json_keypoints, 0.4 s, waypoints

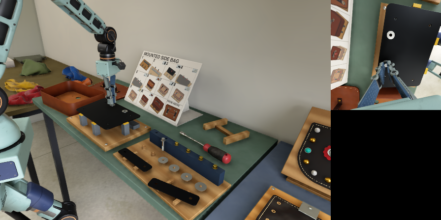R 420 228 100, 1 -1 -100, -68 -73 0, 10. Base. Camera 276 -727 477, 36 84 -41, 92 -39 2
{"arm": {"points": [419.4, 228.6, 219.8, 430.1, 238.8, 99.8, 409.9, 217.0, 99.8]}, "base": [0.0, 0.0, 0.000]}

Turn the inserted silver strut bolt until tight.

{"arm": {"points": [420.5, 229.1, 218.7, 435.1, 227.0, 98.8, 407.9, 228.0, 98.6]}, "base": [0.0, -0.2, 0.000]}
